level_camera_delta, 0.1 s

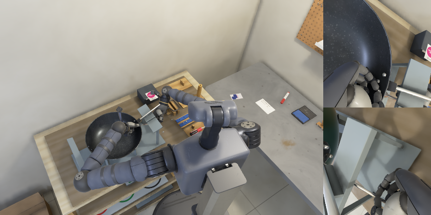R 3 1367 940, 9 22 -97, -60 79 12, 0, tips 18 41 105, 19 56 107, 7 45 63, -11 43 56, -22 42 51. L -112 1299 892, 78 48 41, 62 -71 -34, 0, tips 17 -36 106, 19 -55 108, 7 -45 63, -10 -42 56, -22 -42 51. Base. Camera 1478, 1 78 62, 100 -2 0

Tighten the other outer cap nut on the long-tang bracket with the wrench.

R500500501500500500500t504524481i509469468r501499500l500500500 L501500500497499499500t500495498i500504498m500500500r500500500l500500500 B500500500
